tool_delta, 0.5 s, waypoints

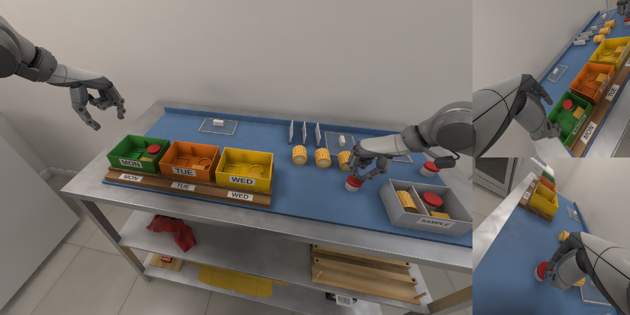R 349 428 396, 2 100 0, -85 1 52, 0, tips 17 40 132, 20 51 130, 7 47 77, -11 44 68. L -325 274 450, 0 100 0, -58 1 -82, 28, tips 14 -20 134, 16 -82 135, 7 -47 80, -11 -44 71. Base. Head 0 42. Camera 488, 0 67 74, 100 0 0

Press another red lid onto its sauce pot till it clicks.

R501504511498501500509t499491502i497516505m500499503r500500503 L498498501500500500499t500500500i500501500m500500499r500500500 B500500501
